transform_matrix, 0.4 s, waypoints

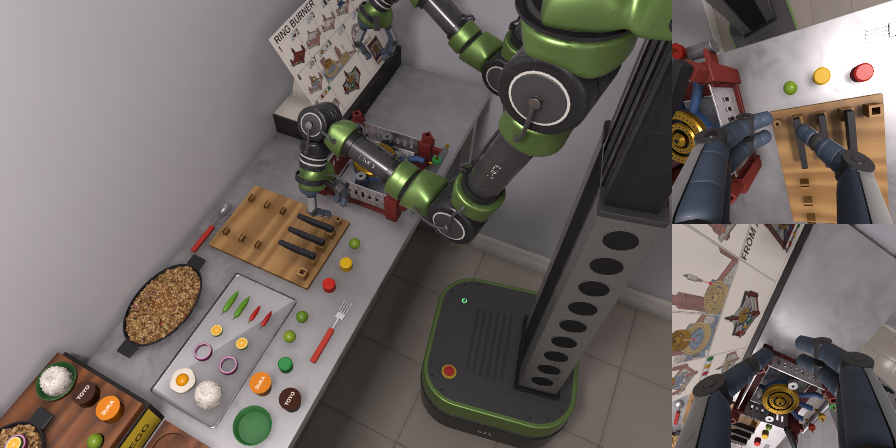R 507 -361 1071, 2 0 -100, -93 -37 -2, 25, tips 0 -21 145, 12 21 146, -12 21 147. L 484 107 987, -23 -10 -97, 45 87 -19, 25, tips 0 22 145, 12 -21 146, -12 -21 146. Base. Camera 134 847 2011, 26 -54 -80, -95 -31 -9
right matrix: 0.374 -0.927 0.018 0.507 -0.927 -0.374 0.000 -0.361 0.007 -0.016 -1.000 1.071; gripper: 0.025; thumb: 0.000 -0.021 0.145; index: 0.012 0.021 0.146; middle: -0.012 0.021 0.147
left matrix: -0.864 0.451 -0.226 0.484 0.481 0.871 -0.098 0.107 0.152 -0.193 -0.969 0.987; gripper: 0.025; thumb: 0.000 0.022 0.145; index: 0.012 -0.021 0.146; middle: -0.012 -0.021 0.146
base: 0.000 0.000 0.000

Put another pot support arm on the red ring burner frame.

right matrix: 0.374 -0.927 0.018 0.507 -0.927 -0.374 0.001 -0.361 0.006 -0.016 -1.000 1.071; gripper: 0.026; thumb: 0.000 -0.022 0.145; middle: -0.012 0.022 0.147
left matrix: -0.942 0.160 -0.294 0.549 0.191 0.978 -0.079 0.191 0.275 -0.131 -0.952 0.933; thumb: 0.000 0.021 0.145
